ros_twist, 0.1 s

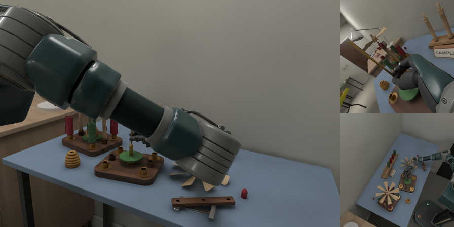R 454 8 921, -69 70 -19, 71 70 1, 0, tips 15 39 124, 24 54 125, 6 54 125, -10 43 56, -22 42 51. Base. Camera -104 -580 1248, 76 59 -28, 62 -78 6

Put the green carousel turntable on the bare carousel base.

twist: {linear: {x: -0.002, y: -0.002, z: -0.024}, angular: {x: 0.00, y: 0.00, z: 0.00}}
gripper: {position: 0.000}
thumb: {thumb_x: 0.000, thumb_y: 0.000, thumb_z: 0.000}
index: {index_x: 0.000, index_y: 0.000, index_z: 0.000}
middle: {middle_x: 0.000, middle_y: 0.000, middle_z: 0.000}
ring: {ring_x: 0.000, ring_y: 0.000, ring_z: 0.000}
little: {little_x: 0.000, little_y: 0.000, little_z: 0.000}
cmd_vel: {linear: {x: 0.000, y: 0.000}, angular: {z: 0.00}}
